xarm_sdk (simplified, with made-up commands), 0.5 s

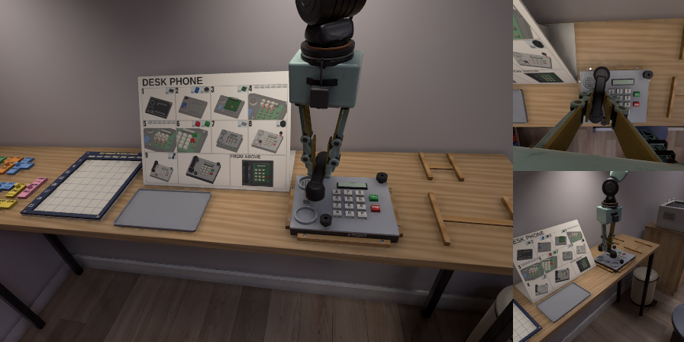R 479 -626 112, 2 -1 -100, -99 16 -2, 25. Camera 480 -83 520, 21 -77 -61, -98 -18 -11
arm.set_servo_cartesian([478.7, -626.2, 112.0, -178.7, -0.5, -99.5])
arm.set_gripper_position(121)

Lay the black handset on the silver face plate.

arm.set_servo_cartesian([505.7, -600.9, 87.3, -178.4, -0.2, -89.8])
arm.set_gripper_position(71)
